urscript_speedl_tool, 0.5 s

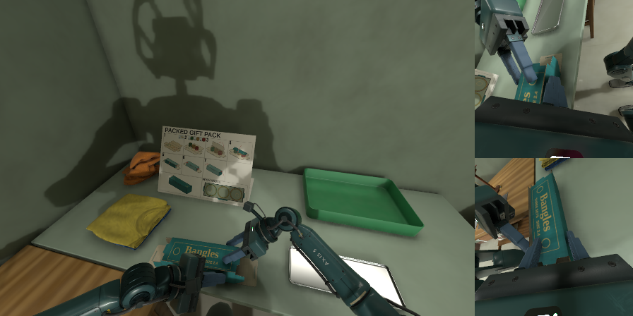R -25 539 286, -78 61 -10, 13 32 94, 50. L -47 545 215, 74 61 30, -16 58 -80, 0. Base. Head -5 34. Camera 598, 0 57 82, 100 0 0

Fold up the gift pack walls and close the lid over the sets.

speedl(in_tool([0.001, 0.001, -0.001, 0.02, 0.00, 0.02]), a=5) # right
rq_move(140) # right
speedl(in_tool([-0.004, -0.009, 0.002, 0.00, 0.00, 0.00]), a=5) # left
rq_move(255) # left
set_base([0.000, 0.000, 0.000])
set_head([0.00, 0.00])
